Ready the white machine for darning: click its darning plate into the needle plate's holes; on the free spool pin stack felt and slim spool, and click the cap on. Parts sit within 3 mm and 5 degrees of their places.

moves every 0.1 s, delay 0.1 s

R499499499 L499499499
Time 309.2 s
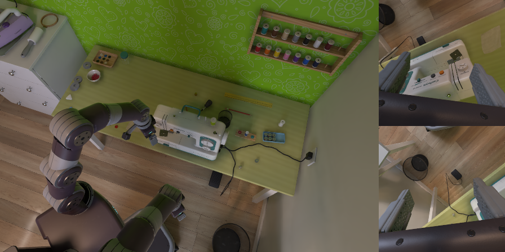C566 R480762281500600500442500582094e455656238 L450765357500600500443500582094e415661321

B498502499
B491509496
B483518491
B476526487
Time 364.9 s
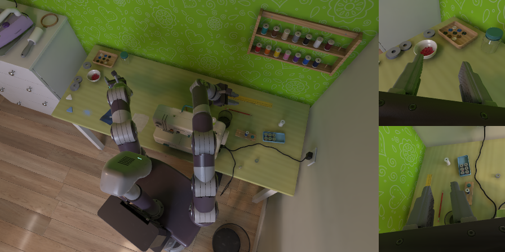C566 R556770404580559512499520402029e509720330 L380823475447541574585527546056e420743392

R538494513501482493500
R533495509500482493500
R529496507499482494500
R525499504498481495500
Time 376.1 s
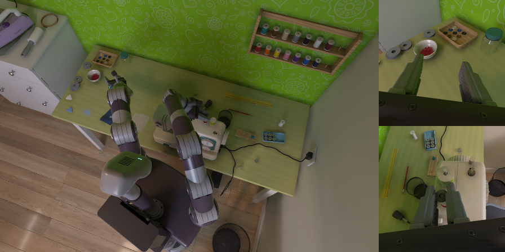C566 R518784387571570492489500401018e495720329 L380823475447541574585527546056e420743392

R500504499501500500497
R500501498500500500510
hold
R500499499
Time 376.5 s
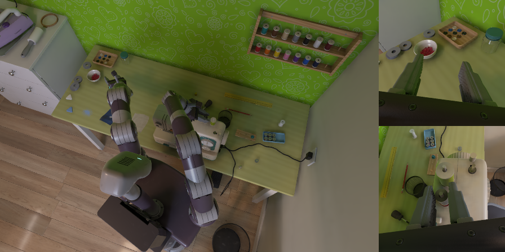C566 R518786387571570492489500401028e495721329 L380823475447541574585527546056e420743392

hold
hold
hold
hold
R500492498
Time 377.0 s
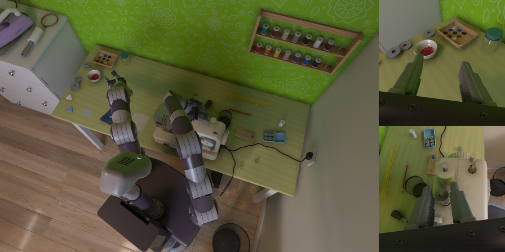C566 R518786387571570492489500401028e495721329 L380823475447541574585527546056e420743392

R501484498
R502475499501499500500
R506470500501498500500
R520477502499492500500
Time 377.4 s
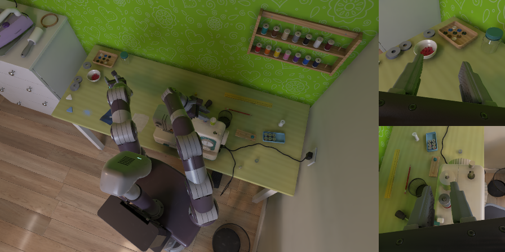C566 R519777387571570494491501400028e495719327 L380823475447541574585527546056e420743392

R536487505499486500500
R543493506499483500500
R544496506499483500500
R543501506500482501500
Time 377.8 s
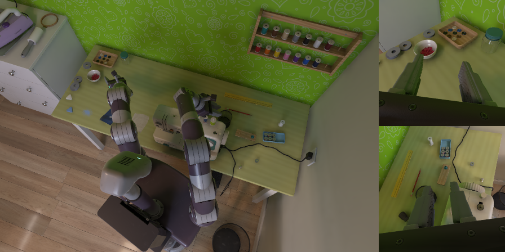C566 R534772390571570507511499401028e502713321 L380823475447541574585527546056e420743392

R543506506500482501500
R543514506500482500500
R542521506500483500500
R541525505500483501500
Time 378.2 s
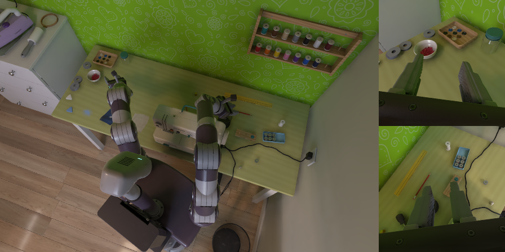C566 R553777393566571525537498407028e510710315 L380823475447541574585527546056e420743392

R540527505500483501500
R540528505500483501500
R539528505500483501500
R538528503500483500500
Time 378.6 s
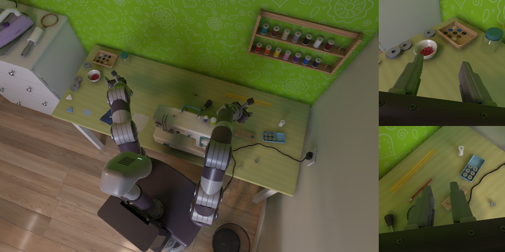C566 R572789396557572539559497419028e520712316 L380823475447541574585527546056e420743392

R536526501500483500500
R528521494501482501500
R520515487502482501500
R513511481502482500500
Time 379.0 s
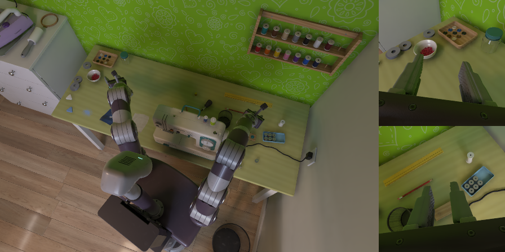C566 R586800395544573553578497438028e531716317 L380823475447541574585527546056e420743392

R508512479502483501500
R505521481503484501500
R504532486502485501500
R503541492501487501500
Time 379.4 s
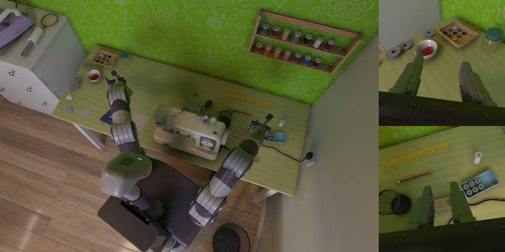C566 R589808388529571564592499460028e537719312 L380823475447541574585527546056e419743392

R502548496501490500500
R502549497501491500500
R502548497500491500500
R502548497500492500500
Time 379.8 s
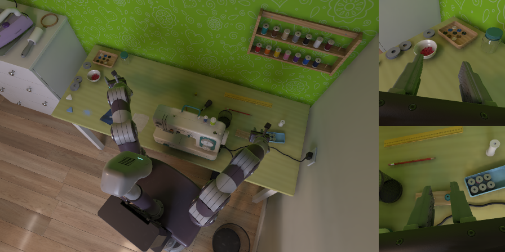C566 R590829386517571569597500476028e547734315 L380823475447541574585527546056e420743392

R501545497500494500500
R500534498
R500522499
R500511498
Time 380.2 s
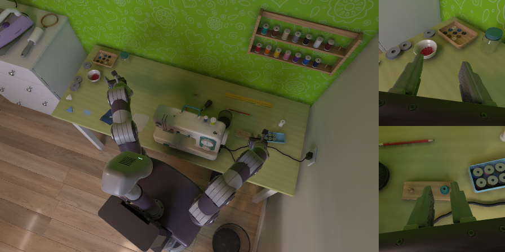C566 R590847386512571570599500483028e554748318 L381823475447541574585527546056e420743392

hold
hold
hold
R500504504500500500493
R501509508
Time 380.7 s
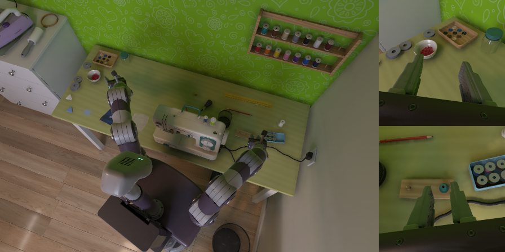C566 R590849386512571569599500483028e554751319 L380823475447541574585527546056e420743392

R502513510
R503514512
R502513511
R501511508
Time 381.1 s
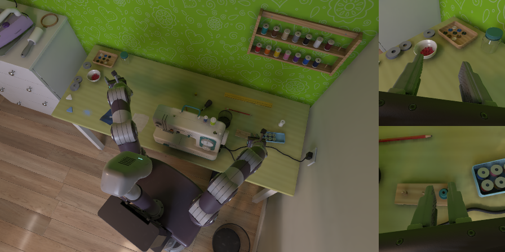C566 R591854391512571569599500483021e555757322 L380823475447541574585527546056e420743392

R501509505501500499497
R501508502501500500497
R500507500
R500506500
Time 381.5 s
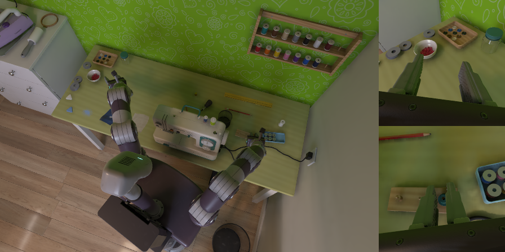C566 R592859394512571570599500483018e556762325 L380823475447541574585527546056e419743392

R500504499
hold
hold
R500502499499500500493
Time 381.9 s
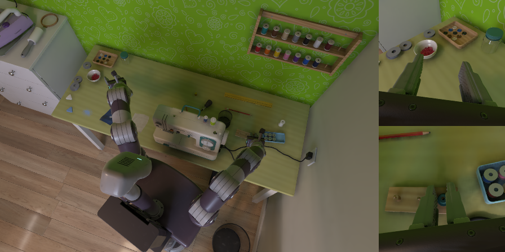C566 R592860394512570570599500483017e556763325 L380823475447541574585527546056e420743392

hold
hold
R500502499500500500495
hold
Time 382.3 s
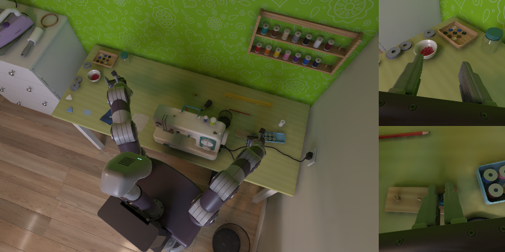C566 R592860394512571570599500483013e556763325 L380823475447541574585527546056e420743392

hold
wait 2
R500494499
R500484498
R499472496
